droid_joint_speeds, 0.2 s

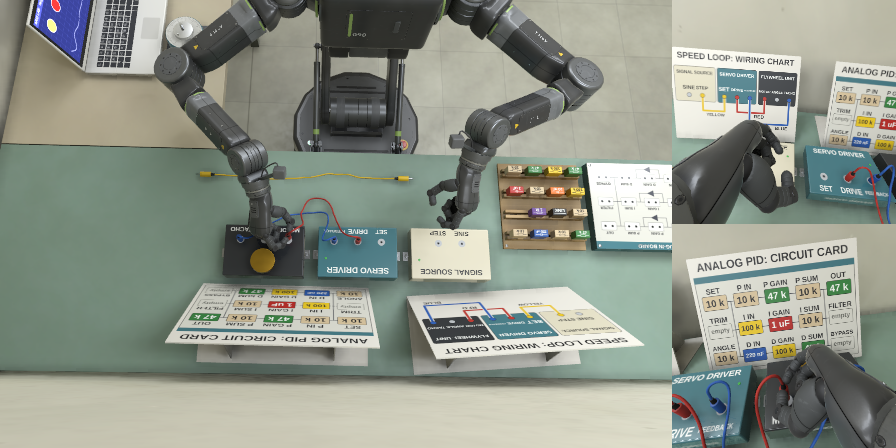R joints 76 56 -64 102 54 -50 86, 628 -207 907, 26 62 -74, 93 -38 1, 3, tips 17 33 107, 18 57 107, 7 45 63, -10 43 56, -22 42 51. L joints 94 50 -71 111 58 -66 99, 584 129 996, 23 -60 -77, -93 -36 0, 14, tips 17 -26 107, 17 -68 108, 6 -43 74, -10 -40 66, -22 -39 60. Torso joints 195. Base. Camera 899 -122 2066, -26 2 -97, -1 100 3

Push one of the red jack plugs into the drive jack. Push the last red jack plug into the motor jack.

[-0.06, 0.02, 0.03, 0.00, 0.01, 0.11, 0.03, 1.00, 0.000, 0.000, 0.000, 0.000, 0.000, 0.000, 0.000, 0.000, 0.000, 0.000, 0.000, 0.000, 0.000, 0.000, 0.000, 0.00, 0.00, 0.00, 0.00, 0.00, 0.00, 0.00, 0.85, 0.000, 0.000, 0.000, 0.000, 0.000, 0.000, 0.000, 0.000, 0.000, 0.000, 0.000, 0.000, 0.000, 0.000, 0.000, 0.000, 0.000, 0.000, 0.00]
